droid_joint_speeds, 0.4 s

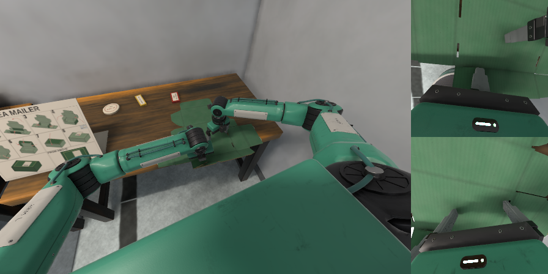R joints 57 51 -77 99 68 -82 34, 560 -298 802, -1 -1 -100, 23 -97 1, 110. L joints 62 1 -92 93 51 -80 84, 468 -168 815, 18 -17 -97, -18 -97 13, 0. Torso joints 660. Base. Head -24 52. Camera 125 -33 1443, 56 -25 -79, -41 -91 0

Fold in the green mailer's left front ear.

[-0.06, 0.36, 0.18, 0.39, 0.07, 0.15, 0.24, 0.57, 0.14, -0.17, 0.09, -0.35, 0.36, -0.10, -0.47, 1.00, 0.001, 0.000, 0.000, 0.000, 0.00, 0.00]
